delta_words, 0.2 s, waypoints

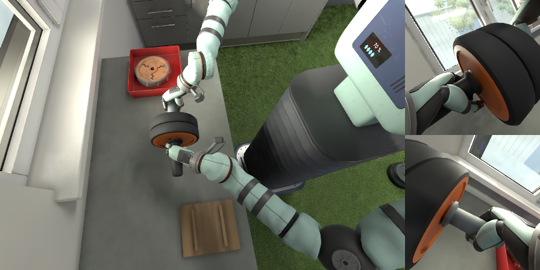R -103 579 329, 1 97 -25, -100 2 5, 0, tips 13 37 100, 18 44 102, 5 38 100. L -104 591 195, -40 83 40, 89 46 -7, 0, tips 16 -29 105, 17 -34 76, 3 -25 64. Base. Camera 1521, -1 92 38, 100 1 0

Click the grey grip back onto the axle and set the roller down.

R right 1 up 1 away 3 tipaway 0t505530480i498478487m499496497 L right 1 up 1 away 9 tipnear 1 open 1t500497500i500500499m501497491 B500500500
